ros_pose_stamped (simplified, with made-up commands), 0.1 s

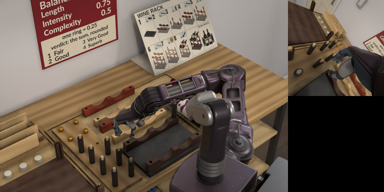R 492 -203 148, -1 -1 -100, 97 25 -1, 33, tips 13 16 104, 20 62 105, 6 62 105, -8 34 55, -18 32 50. Base. Camera -291 673 1209, 50 -62 -61, -78 -62 -1
pose: {position: {x: 0.4919, y: -0.2025, z: 0.1480}, orientation: {x: -0.613, y: -0.790, z: 0.007, w: 0.001}}
gripper: {position: 0.0326}
thumb: {thumb_x: 0.0126, thumb_y: 0.0165, thumb_z: 0.1045}
index: {index_x: 0.0196, index_y: 0.0616, index_z: 0.1054}
middle: {middle_x: 0.0056, middle_y: 0.0618, middle_z: 0.1051}
ring: {ring_x: -0.0080, ring_y: 0.0342, ring_z: 0.0552}
little: {little_x: -0.0181, little_y: 0.0324, little_z: 0.0502}
base: {forward: 0.0000, left: 0.0000, turn_left: 0.000}

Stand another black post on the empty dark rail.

pose: {position: {x: 0.4946, y: -0.1700, z: 0.1382}, orientation: {x: -0.590, y: -0.807, z: 0.002, w: 0.000}}
gripper: {position: 0.0327}
thumb: {thumb_x: 0.0128, thumb_y: 0.0165, thumb_z: 0.1045}
index: {index_x: 0.0196, index_y: 0.0615, index_z: 0.1052}
middle: {middle_x: 0.0056, middle_y: 0.0617, middle_z: 0.1051}
ring: {ring_x: -0.0080, ring_y: 0.0342, ring_z: 0.0553}
little: {little_x: -0.0178, little_y: 0.0325, little_z: 0.0495}
